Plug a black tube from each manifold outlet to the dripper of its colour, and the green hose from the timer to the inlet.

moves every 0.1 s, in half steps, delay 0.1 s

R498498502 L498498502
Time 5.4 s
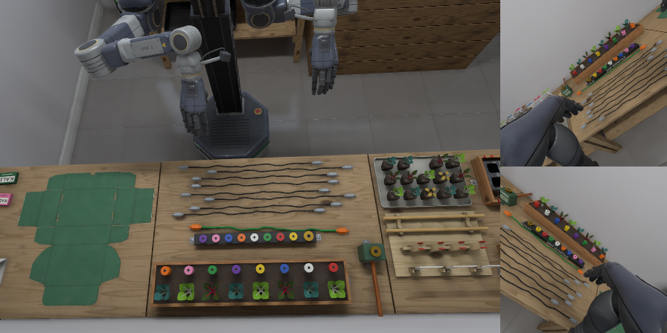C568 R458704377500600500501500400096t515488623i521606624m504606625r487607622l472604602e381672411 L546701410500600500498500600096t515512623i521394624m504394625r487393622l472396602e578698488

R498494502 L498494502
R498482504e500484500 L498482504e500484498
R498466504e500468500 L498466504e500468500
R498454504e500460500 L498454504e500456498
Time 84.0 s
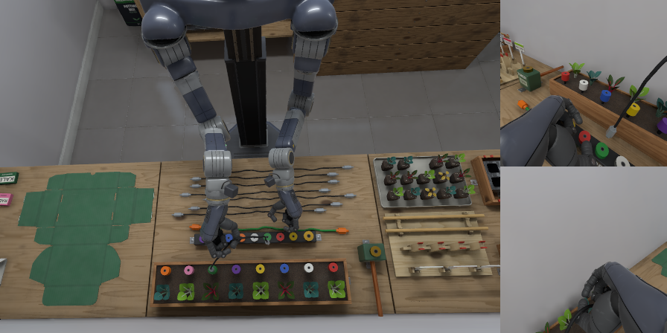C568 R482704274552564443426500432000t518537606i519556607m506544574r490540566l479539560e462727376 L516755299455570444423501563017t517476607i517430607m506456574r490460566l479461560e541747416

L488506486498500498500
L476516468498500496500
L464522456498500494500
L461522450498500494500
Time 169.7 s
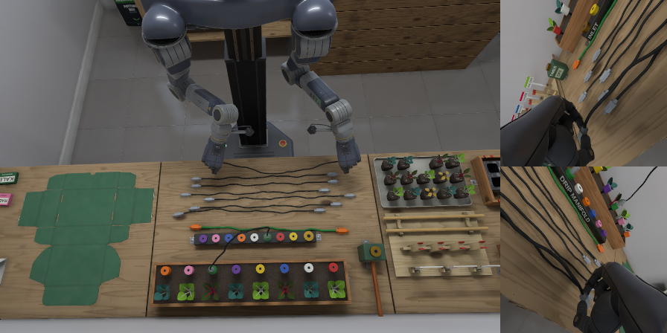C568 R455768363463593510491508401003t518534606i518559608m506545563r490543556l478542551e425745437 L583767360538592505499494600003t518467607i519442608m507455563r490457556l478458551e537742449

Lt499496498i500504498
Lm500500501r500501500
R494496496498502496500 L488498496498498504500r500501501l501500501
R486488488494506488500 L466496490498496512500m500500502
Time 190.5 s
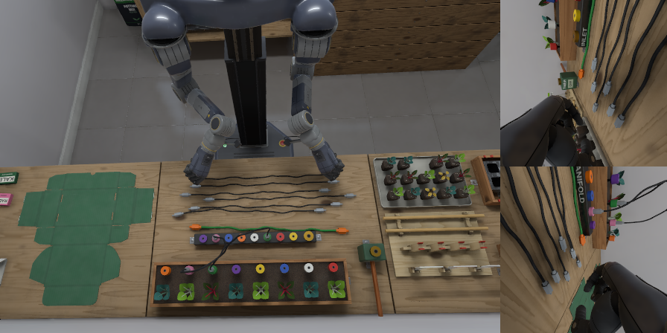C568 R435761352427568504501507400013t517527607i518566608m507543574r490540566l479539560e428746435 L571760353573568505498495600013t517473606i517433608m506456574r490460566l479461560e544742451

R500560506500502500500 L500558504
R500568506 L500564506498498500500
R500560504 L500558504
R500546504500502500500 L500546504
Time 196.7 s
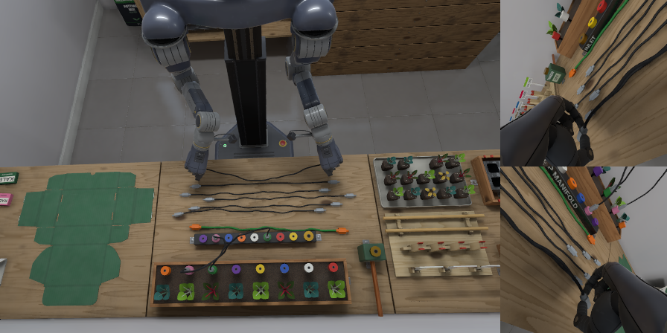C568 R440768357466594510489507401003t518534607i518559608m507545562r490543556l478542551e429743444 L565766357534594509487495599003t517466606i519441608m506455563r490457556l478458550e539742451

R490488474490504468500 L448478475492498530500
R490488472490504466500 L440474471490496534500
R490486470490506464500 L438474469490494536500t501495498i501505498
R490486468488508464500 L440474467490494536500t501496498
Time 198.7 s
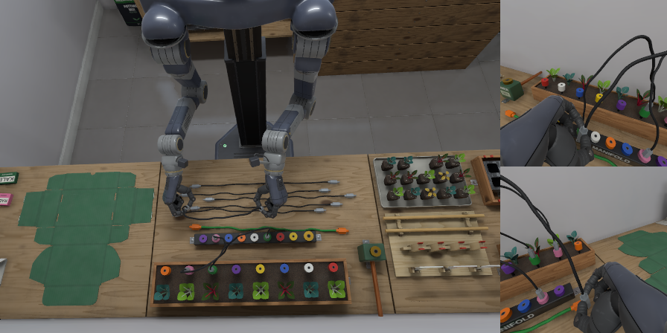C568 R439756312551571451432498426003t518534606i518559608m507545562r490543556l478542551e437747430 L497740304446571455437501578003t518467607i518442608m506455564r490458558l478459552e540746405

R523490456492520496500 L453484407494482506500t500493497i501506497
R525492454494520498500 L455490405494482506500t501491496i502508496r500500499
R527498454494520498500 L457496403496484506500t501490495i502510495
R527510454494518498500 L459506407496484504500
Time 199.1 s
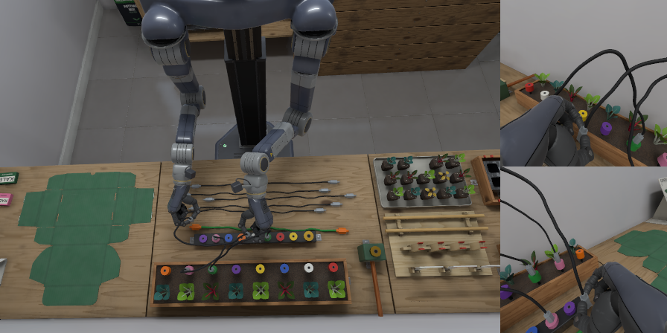C568 R443754303545568442423497436003t518534606i518559608m507545562r490543556l478542551e436747424 L488737285449567446428501569003t518467606i519442608m506455563r490457557l478458551e534740390

R525524456496514498500 L463520416496486504500
R520532464496510498500 L471530436498490502500i501509495m500500499
R516536476498506498500 L481536460500494502500
R510528488 L490530482
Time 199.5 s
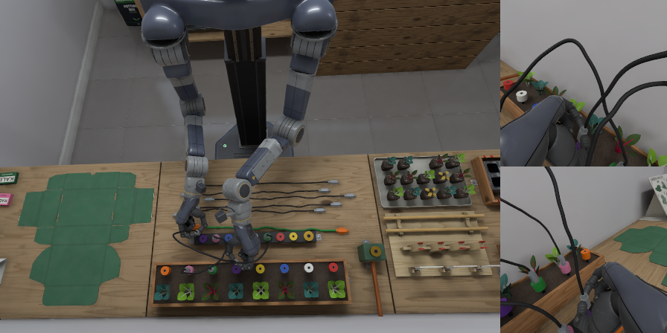C568 R448759292540565435417496445003t518534606i518559608m507545562r490543556l478542551e436747416 L480741266453565440422501562003t518466607i519442608m506455563r490457556l478458551e526730377

R504512498 L500514496t501491496
Lt500492496i501507496
Lt500495498i501505498
Lt500496498i501504498m500500501
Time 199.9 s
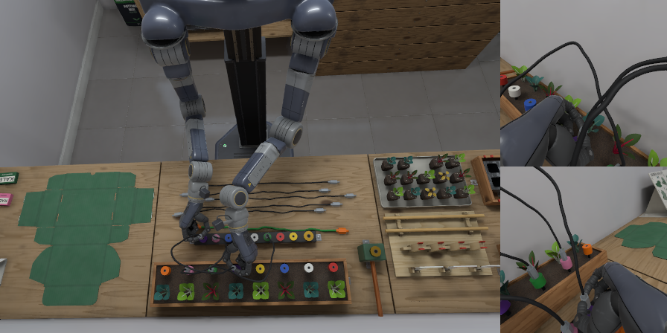C568 R449763291539565435416496446003t518534606i518559608m507545562r490543556l478542551e436747415 L478745263453564439421500561003t518467607i518442608m506455562r490457556l478458551e524729375

Lm500500502r500500501l501501501
hold
R502496500 L504500502
hold
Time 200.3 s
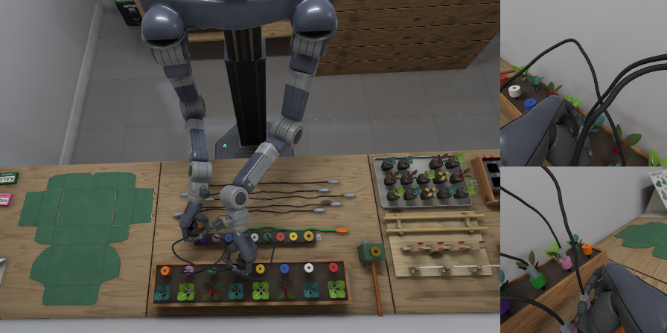C568 R449763291539565435416496446003t518534606i518559608m507545562r490543556l478542551e437747415 L478745263453564440421500561003t518467607i519442608m506455564r490457557l479459552e524729375

hold
hold
R502504502502500502500 L502502500498500496500
R502508504504502504500 L502506498496500494500
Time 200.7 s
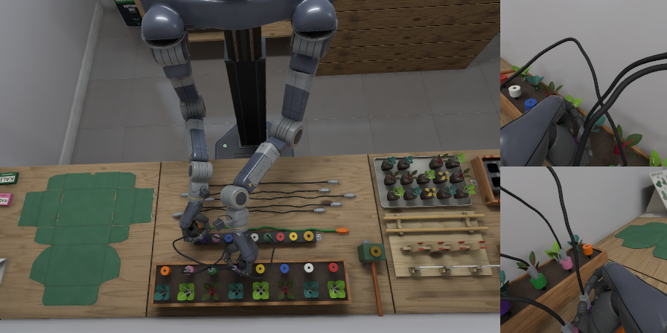C568 R449762290539565435416496446003t518534606i518559608m507545562r490543556l478542551e437747414 L479745263453564439421500561003t518467607i519442608m506455564r490457557l479459552e524729375

R502510504 L502508500
R502510502 L502508502
R502508502 L502510502
R500508502 L502508502
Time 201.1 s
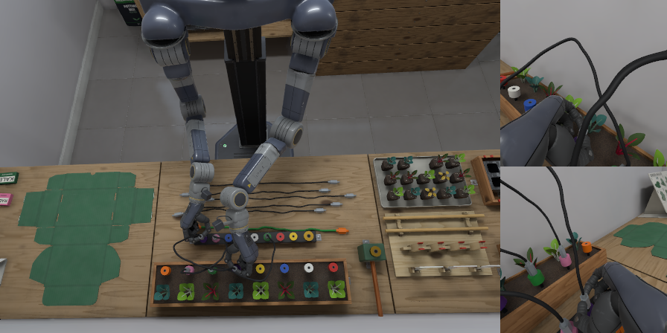C568 R449765291538567436416496446003t518534606i518559608m507545562r490543556l478542551e437747414 L479747263455565439421503561003t518467607i519442608m506455564r490457557l479459552e524729375

R500508502 L500508502
R500508502 L500506502
Lt500495498
Ri501494497 L502502502
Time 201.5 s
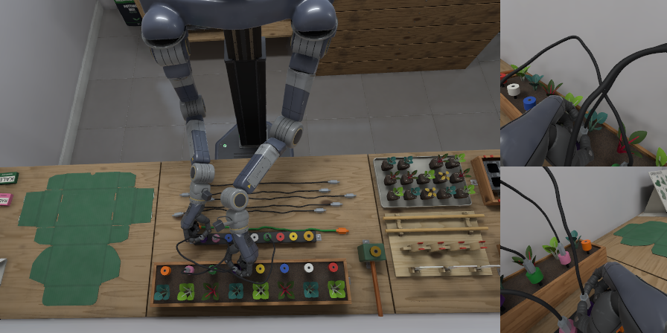C568 R449766291538566435416496446003t518534606i518559608m507545562r490543556l478542551e437747414 L479749263455564438421503561003t518467607i519442608m506455564r490457557l479459552e524729375

Rt501507497i502493496
Rt501508496i502492496 Lt500494497i500505497
Rt501510495i502490495 Lt500493497i501506497m500500499r500500499l500499499
Rt500511494i501489494 Li501507497
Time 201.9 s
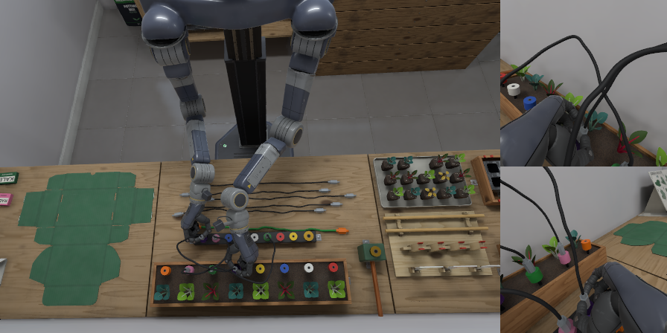C568 R449767291538566435416496446003t519534606i519559608m507545562r490543556l478542551e437747414 L479749263455564438421503561003t518467607i518442608m506455564r490457557l479459552e524729375

Rt501515492i502486492m500500501 Lt501489495i502510495
Rt502523486i504479486r500500501l500499501 Lt502481489i504517489m500500501l500500501
Rt503526483i505477483 L500502502t503474483i505523483
R504502502r499500500 Lt503474482m500500499l501500500
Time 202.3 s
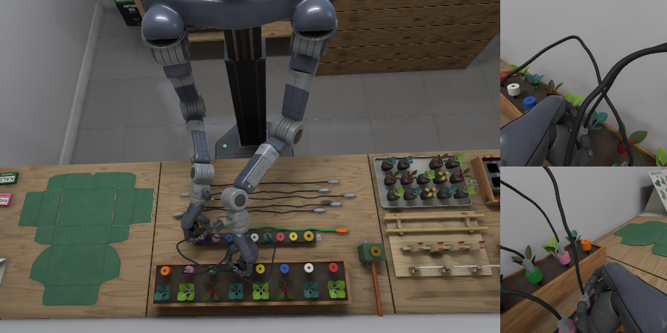C568 R449767291538566435416496446003t518534606i518559608m507545563r490543556l478542551e437747414 L479749263455565439421503561003t518467607i518442608m506455564r490457557l478458551e524729375

Rt503526482r500500499l500500499 L500502504498500500500m500500499l500500499
Ri505476482 Li505524482
R502504502 L500504502
R502508502 L500508502
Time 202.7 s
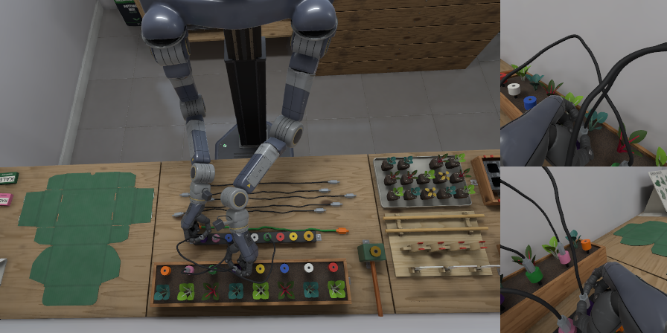C568 R449767291538566435416496447003t519534607i519559608m507545563r490543556l478541551e437747414 L479749263455564438421504561002t518466607i519442608m506455563r490457556l478458551e524729376

R502512504 L502512502
R502518504 L502516502
R502522504 L502520502
hold
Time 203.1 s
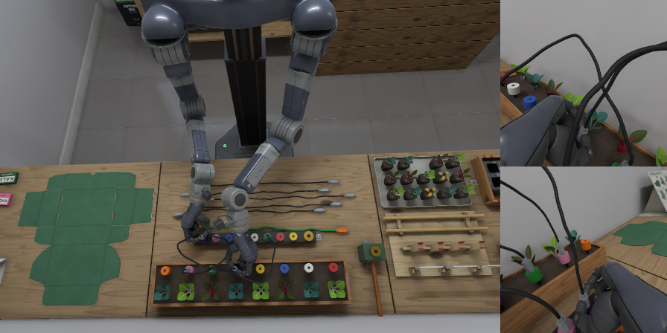C568 R449767291538566435416495447003t520534607i519559608m507545563r490543556l478541551e437747415 L479749263454563438421504561002t518466607i519442608m506455563r490457556l478458551e525729376

R504516502504498500500 L502516502
hold
R504512502502500500500
hold
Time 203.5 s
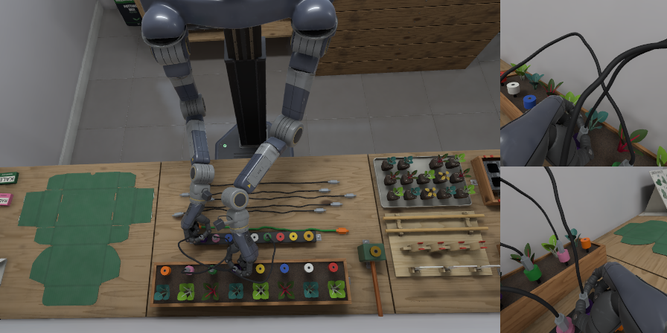C568 R449768291538566435416495446002t521535607i519559608m507545563r490543556l478541551e437747415 L479750263454563437421504562002t518466607i519442608m506455563r490457556l478458551e525730376

hold
hold
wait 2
R504506502t499518488i504482488 L502508502t501481488i503518489
R502502502t499506497i501494497 L502504502t500494497i501506497
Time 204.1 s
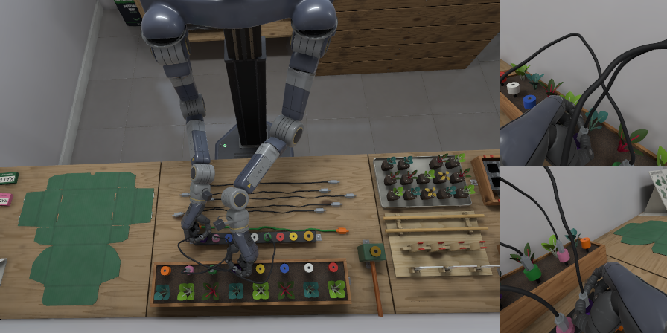C568 R449768291538566435416495446002t521535607i518559608m507545563r490543556l478541551e437747415 L479750263454563437421504562002t518466607i519442608m506455563r490457556l478458551e525730376

R502500502t500499500i500501500 L502500502t500501500i500499500
R502500502t500497500i500502500 L500496502t500503500i500498500
R502498500t500496500i500504500 Lt500504500i500496500
R502496500 L498494502500500500500t500504500
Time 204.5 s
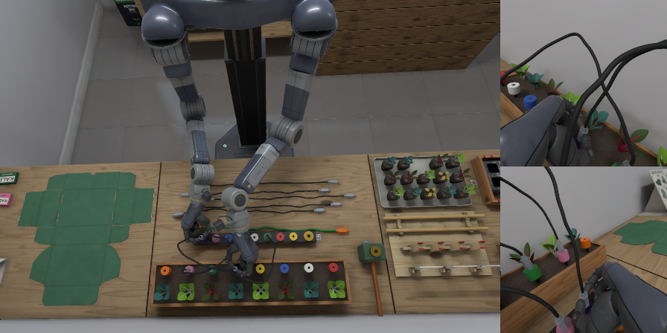C568 R449768291538567436416496446004t522534606i518560608m507545563r490543556l478541551e437747415 L479750263455564438421504561004t518467607i519441608m506455563r490457556l478458551e524730376

R502486500504500500500 L500488502504500500500t500502500i499497500m500500501r500500501l500500501
R502478500508500500500t498499500m500499505r500498504l501499503 L502482500508500498500t499500500m500501505r500501502l501502503
R502476500508500500500t497499500m500500506r500499504 L502478500510500498500m500500506r500502506l501503504
R502480502508500500500m500500506r500498507l501498506 L502482502510500498500m500500506r500501504l501502505
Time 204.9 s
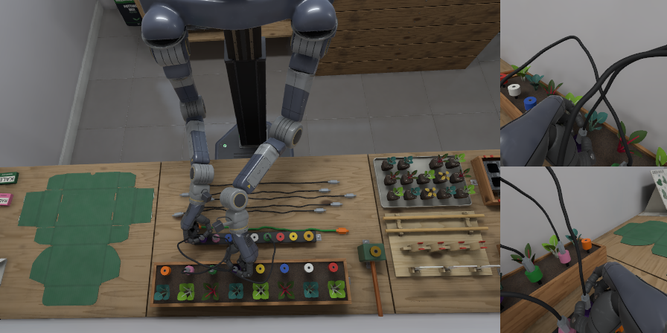C568 R449766291538569438416498446008t521531606i518563608m507545564r490542556l478541551e437747413 L479748263455566440421502561009t518471607i518437608m506456565r490458557l478459552e524728375

Rt498500500m500500506l500499503 L502488502m500500506l500501504
R500496502502500500500m500499505r500500504 Lr500500502l500500503
R500498502r500500502l500500502 Lm500501503
Rr500500502 Lr500500502l501500502
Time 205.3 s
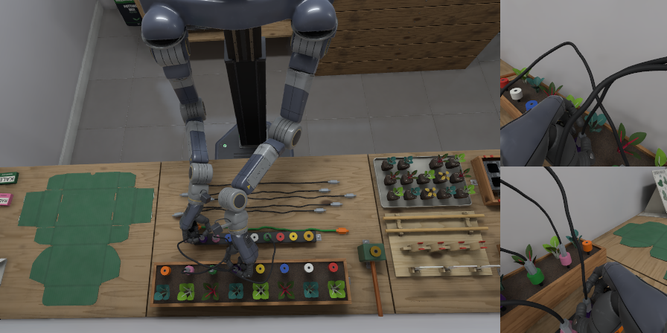C568 R449764291538571441416500446008t518531606i518563608m507544573r490541564l478539556e437747411 L479746263456569443421500561009t517470607i518437608m506456573r490459562l478461558e523727373

Rt500504500i500496500m500500501r500499502l501500503 Lt500495500i500504500m500500501r500501503
Rt499505500i500495500 Li500505500
R500500504i500495500r500500501 L500500502i500505500
R498500504 Lt500498500
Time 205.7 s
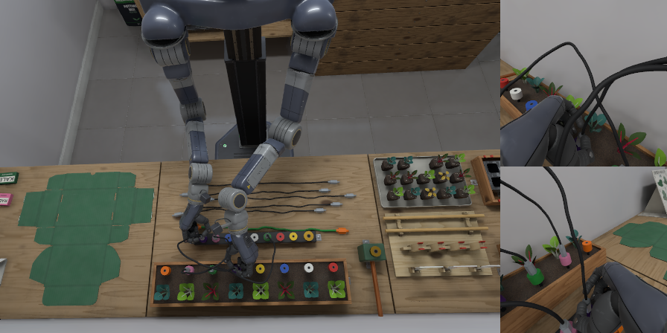C568 R449764291538571441416500446002t517534606i518559608m507544574r490540566l479539559e437747411 L479746263456569443421500561003t517466607i518440608m506457574r491460565l479461559e523727373

Rt500501500 L500500504i500502500
R500502502t500497500 L502504504t500498500
R500506504t501501498i501495498m500500499r500500499l500500499 L502506504t501499498i501505498m500500499
R500510504t500501500i500499500m499500500r499500500l500500501 L502508502t500499500i500501500m499500500
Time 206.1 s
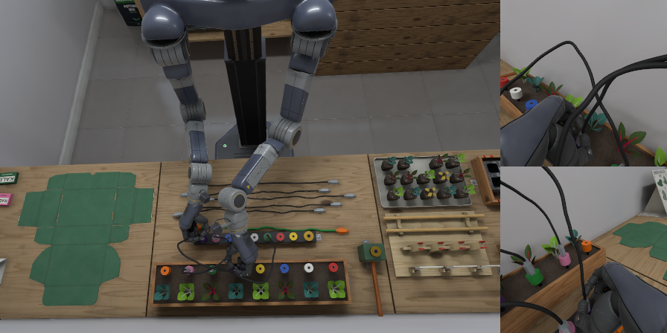C568 R449764291538571441416500446001t517535606i518558608m507544574r490540566l479539559e437747412 L479746263456569443421500561000t518464607i518442608m507457574r491460566l479461559e523727374

R500510502t501503499i501497498m500500499r500500499l501500500 L502512502t500499498i501503498m500500499
Rt500506498i501494497m500500497r500500497l500500497 Lt500496498i501504498m500500497r500500497l500500497
Rt500507497i501493496l501500497 Ll501500497
Ri501493497m500500497r500500497 Lm500500497
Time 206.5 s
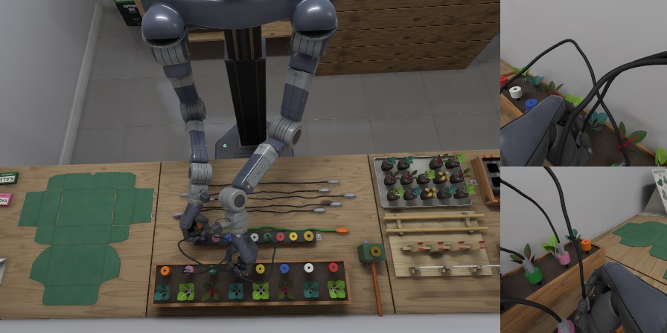C568 R448765291538571440416499446000t518536605i519556607m506544572r490540564l479539557e437747412 L479747263456569443421500561000t519464605i519444607m506456572r491460564l479461558e523727374

Rt500506498m500500497r500500497l501501498 Lm500500497r500500497l501499497
Rt500505498i501494497m500500497l500500498 Lm500500497
Ri501495498m500500497r500500497l500500498 Lm500500497r500500497
R502510502t500503499i501496498m500500497r500500497l500500498 L502510502t499497499m500500497r499500497l500500498
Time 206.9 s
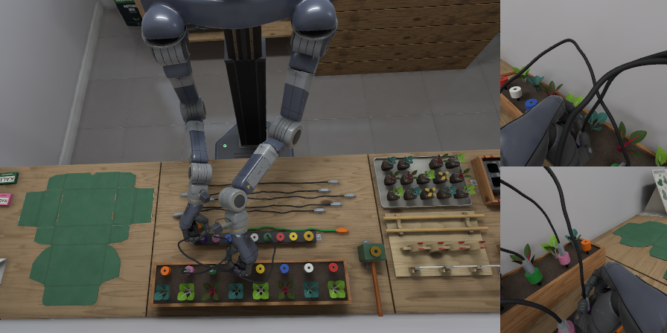C568 R448765291538571440416499446000t518537605i519556607m507544569r490540561l479540555e437747412 L479747263456569443421500561000t519463605i519444607m506456569r491460561l480460555e523727374

R502516502m500500497l500501498 L502516502m500500497l500500498
R502522502i500497499m500500497r500501498l500501498 L502522502i500503499r499499498l500499498
R502526502t499502500m500501498l500501499 L502528502m500499498l500499499
R504532502t499503500i500496499r500501499 L502534502r500498499
